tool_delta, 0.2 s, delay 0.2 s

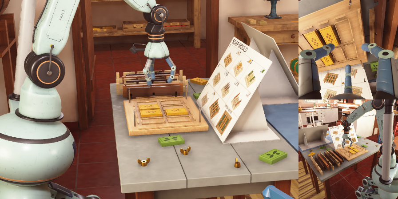R 17 499 1769, 0 100 1, 64 -1 77, 77, tips 0 -47 146, 40 23 146, -40 23 146. Base. Camera 622, -1 31 95, 100 3 0

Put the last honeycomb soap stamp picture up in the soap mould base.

R501501500500500500501i500500500m500500500 B529556462
